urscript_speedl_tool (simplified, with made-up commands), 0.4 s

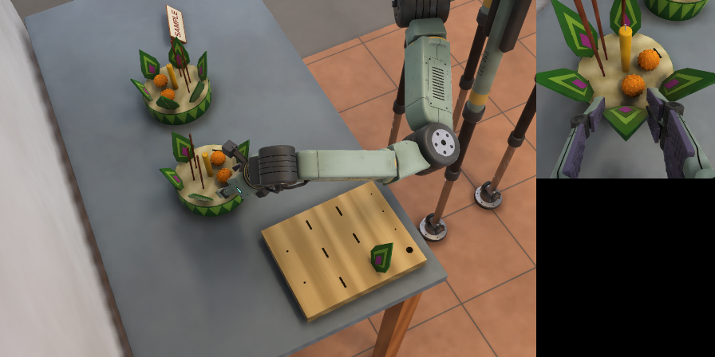R -152 1089 685, -45 81 38, 65 0 76, 55. Base. Camera 1913, -6 84 54, 100 7 0

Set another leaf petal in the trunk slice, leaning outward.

speedl(in_tool([-0.011, 0.000, 0.016, 0.00, 0.00, 0.00]), a=5)
rq_move(138)
set_base([0.000, 0.000, 0.000])
